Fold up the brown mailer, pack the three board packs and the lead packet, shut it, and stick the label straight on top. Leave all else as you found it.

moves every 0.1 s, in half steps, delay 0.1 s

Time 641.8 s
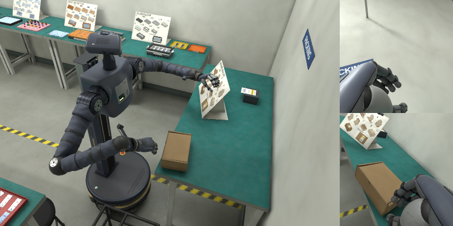C540 R484741463509594532591479536022t515528624i521565625m504565626r487566622l472568609e386731424 L580714576547536419472593525030t515476625i521430626m504431625r488430622l472428609e486731665

L489526604506502494500e452508518
L483528604508502496500e452504518
L477528602510504498500e452500518
L471528602512504500500e454494518
L467528598514504502500e456490518
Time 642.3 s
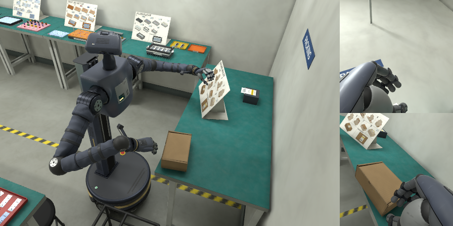C540 R484741463509594532591479536022t515528624i521565625m504565626r487566622l472568609e386731424 L575721604546540421476592532030t515476625i521430626m504431625r488430622l472428609e472732669

L463526592516502504500e458488518
L461522586516502504500e462486516
L461518580514504506500e466484514
L463516572514504506500
L465512562514502506500
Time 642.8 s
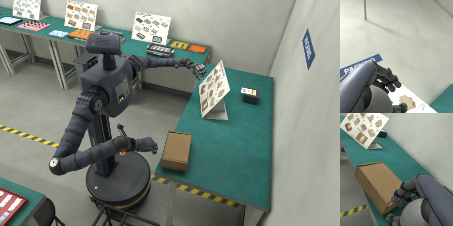C540 R484741463509594532591479536022t515528624i521565625m504565626r487566622l472568609e386731424 L564728629543552426474585545030t515476625i521430626m504431625r488430622l472428609e461728673

L469508552512502506500
L472506542508502506500
L478506534506502506500
L484504524506502504500
L492500514
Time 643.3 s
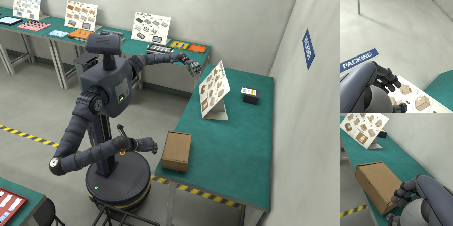C540 R484741463509594532591479536022t515528624i521565625m504565626r487566622l472568609e386731424 L556730641539561431470580553030t515476625i521430626m504431625r488430622l472428609e456725675

L498500506
hold
hold
hold
B500500503
B500500509
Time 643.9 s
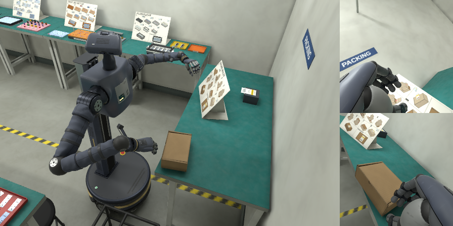C540 R484741463509594532591479536022t515528624i521565625m504565626r487566622l472568609e386731424 L555730643539561431470579554030t515476625i521430626m504431625r488430622l472428609e456725675

B500500517
B499500524
L498500502 B499500531
R500498502 B499500538
L498500502 B499500545
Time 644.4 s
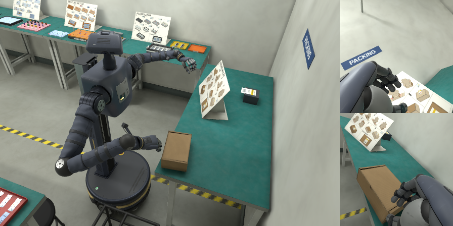C540 R491741469506594532587479544022t515528624i521565625m504565626r487566622l472568609e399731422 L547730654544561435466579551030t515476625i521430626m504431625r488430622l472428609e443725679

B499500551
L498500502500498500500 B499500557
B498500562
R500500500 B498500567
R500500502 B498500571
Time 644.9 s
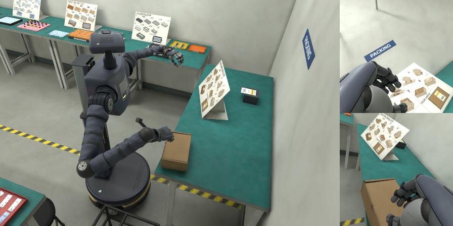C540 R507741487499594533576479561022t515528624i521565625m504565626r487566622l472568609e428731422 L522730680557561446455579542030t515476625i521430626m504431625r488430622l472428609e414725682

B498500575
B498500578
B498500580
L498500500 B498500582
B498500583
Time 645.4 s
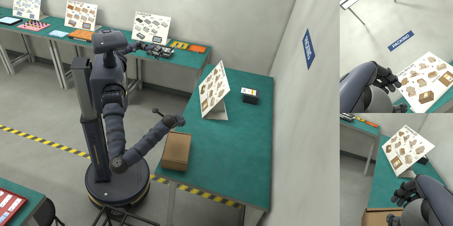C540 R521741517490594531555479581022t515528624i521565625m504565626r487566622l472568609e465731432 L479730706571561465445579528030t515476625i521430626m504431625r488430622l472428609e375725677

B498500584
B498500584
B498500583
B498500581
B498500579
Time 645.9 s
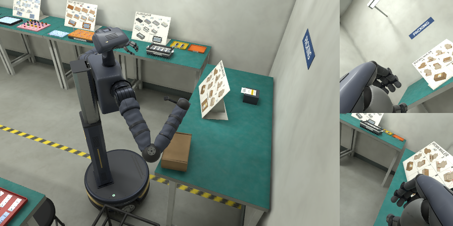C540 R526741553480594526527479594022t515528624i521565625m504565626r487566622l472568609e499731455 L427730719578561488439579509030t515476625i521430626m504431625r488430622l472428609e338725659

B498500576
B498500572
B498500568
B499500564
B499500558
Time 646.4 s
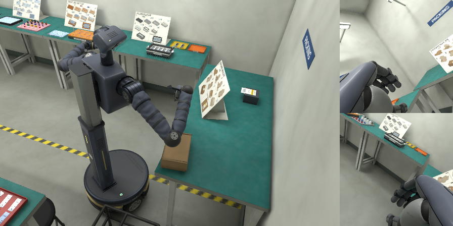C540 R521741581474594521503479598022t515528624i521565625m504565626r487566622l472568609e518731476 L384730718579561508439579494030t515476625i521430626m504431625r488430622l472428609e316725639

L502500502 B498500552
R502500498 B498500546
B499500540
B500500533
L504500500 B499500526
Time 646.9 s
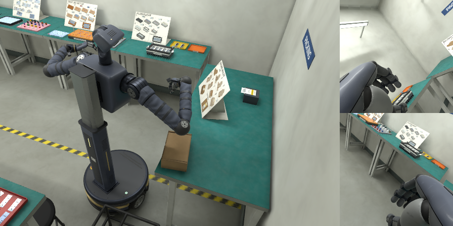C540 R513741602471594515483479596022t515528624i521565625m504565626r487566622l472568609e532731500 L351730708575561524442579481030t515476625i521430626m504431625r488430622l472428609e299725617

B499500519
R500500498 B500500511
L500498500 B501500505
L502500502 B507500505
B518500510
